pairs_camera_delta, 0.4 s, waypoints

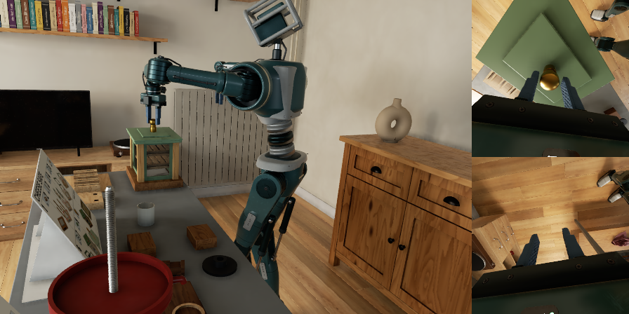R -102 -334 2247, -6 96 27, 46 27 -84, 44. L -366 -159 1649, -6 96 27, 84 19 -50, 43. Base. Camera 593, 6 -96 -27

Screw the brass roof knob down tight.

R: position x=+0 y=+0 z=+0 | L: position x=+0 y=+1 z=+0 rotation rx=+2.8 ry=-47.4 rz=-13.4 | base forward=+0 left=+0 turn_left=+0.0
